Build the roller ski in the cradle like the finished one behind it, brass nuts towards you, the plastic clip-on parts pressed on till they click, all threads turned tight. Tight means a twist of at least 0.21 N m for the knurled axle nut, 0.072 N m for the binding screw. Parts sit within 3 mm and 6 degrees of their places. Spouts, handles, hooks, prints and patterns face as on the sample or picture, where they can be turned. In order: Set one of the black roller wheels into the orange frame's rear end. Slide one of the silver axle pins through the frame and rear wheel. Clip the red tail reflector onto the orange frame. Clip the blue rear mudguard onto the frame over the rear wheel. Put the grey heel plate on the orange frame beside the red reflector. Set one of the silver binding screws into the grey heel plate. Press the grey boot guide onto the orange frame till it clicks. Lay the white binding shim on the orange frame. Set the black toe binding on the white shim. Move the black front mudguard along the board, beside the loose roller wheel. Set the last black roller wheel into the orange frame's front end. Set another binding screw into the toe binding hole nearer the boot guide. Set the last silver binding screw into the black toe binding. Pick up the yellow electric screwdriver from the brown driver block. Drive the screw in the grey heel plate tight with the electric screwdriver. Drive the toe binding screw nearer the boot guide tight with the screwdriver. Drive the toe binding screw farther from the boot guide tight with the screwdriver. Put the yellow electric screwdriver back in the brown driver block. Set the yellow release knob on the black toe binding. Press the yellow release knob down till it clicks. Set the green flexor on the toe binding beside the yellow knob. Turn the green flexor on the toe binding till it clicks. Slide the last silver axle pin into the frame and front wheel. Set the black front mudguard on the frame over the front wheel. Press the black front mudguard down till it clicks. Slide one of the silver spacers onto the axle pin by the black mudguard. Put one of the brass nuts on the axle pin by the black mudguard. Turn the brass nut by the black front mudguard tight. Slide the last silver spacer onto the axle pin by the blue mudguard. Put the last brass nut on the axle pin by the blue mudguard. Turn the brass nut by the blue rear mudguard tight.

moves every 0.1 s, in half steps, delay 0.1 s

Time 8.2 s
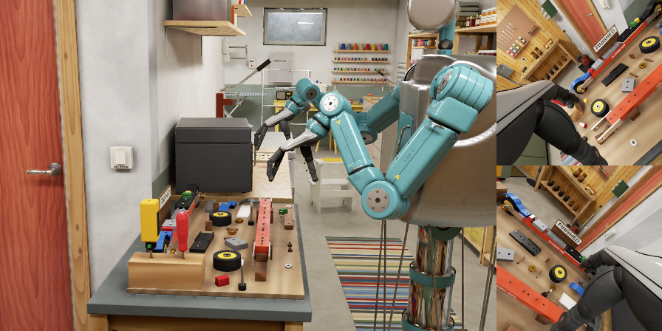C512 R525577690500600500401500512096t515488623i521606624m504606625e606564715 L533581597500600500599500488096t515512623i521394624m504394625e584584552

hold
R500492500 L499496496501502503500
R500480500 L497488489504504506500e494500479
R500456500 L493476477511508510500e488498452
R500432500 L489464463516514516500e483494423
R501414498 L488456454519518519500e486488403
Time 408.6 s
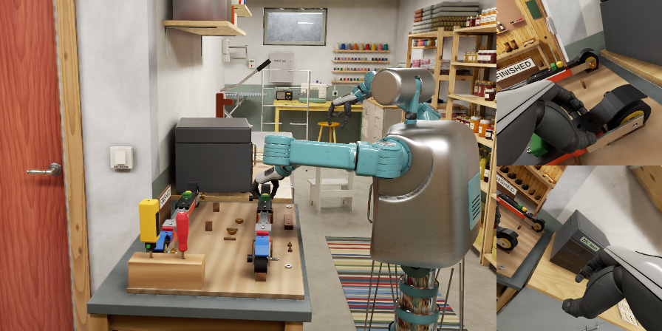C512 R592568784483598506407482531021t515522625i515572626m506544574e685561788 L518628718500592539600501497030t516477624i524433626m507433624e524569630

L500498500
hold
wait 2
Lt502479495i498511497m499510497
Lt501500500i500501500m500501500
Lt500501500i500499500m500499500
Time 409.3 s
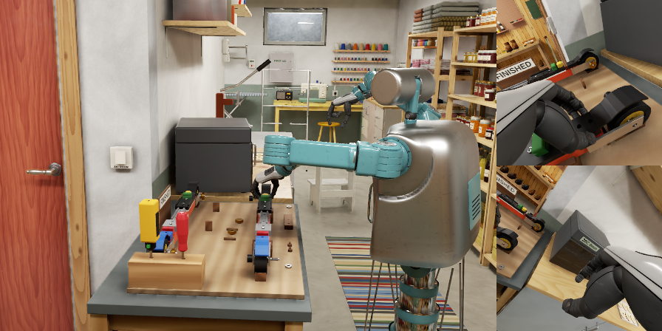C512 R592568784483598506407482531021t515522625i515572626m506544574e685561788 L518628718500592539600501497030t515477624i524433626m507432625e525569630

Lt500501500i500498500m500498500
Lt500501500i500498500m500498500
Lt500502500i500497500m500497500
Lt500507499i500492500m500492500
Lt500505499m500492500
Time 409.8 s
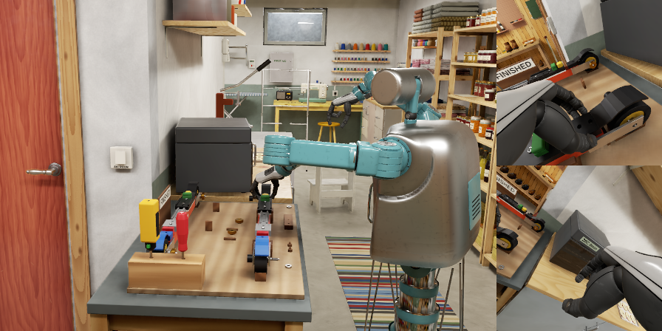C512 R592568784483598506407482531021t515522625i515572626m506544574e685561788 L518628718500592539600501497036t516481625i524430626m507429625e525569630

Lt500503500m500495500
Lt500499500
hold
hold
L500498500498500499500
L500496500494500500500
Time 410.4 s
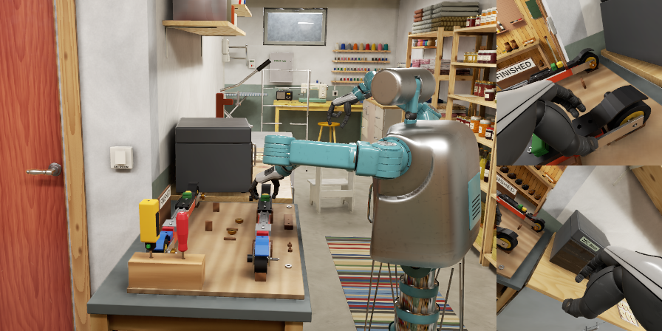C512 R592568784483598506407482531021t515522625i515572626m506544574e685561788 L518628718500592539600501497047t516484624i524423626m507422625e525569630

L501492503485500499500
L501486504479500501500
L501482504472500501500
L503482505470500501500
L503482505470500501500
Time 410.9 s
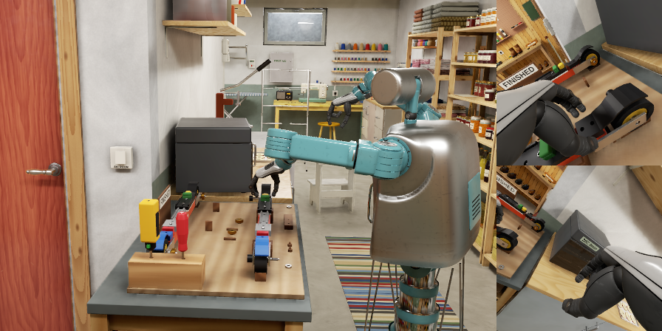C512 R592568784483598506407482531021t515522625i515572626m506544574e685561788 L518625718500598522600501497047t516484624i524423626m507422625e526565636

L501484504470500501500e520474547
L501486504475500500500
L501490503481500500500
hold
L500498500496500501500
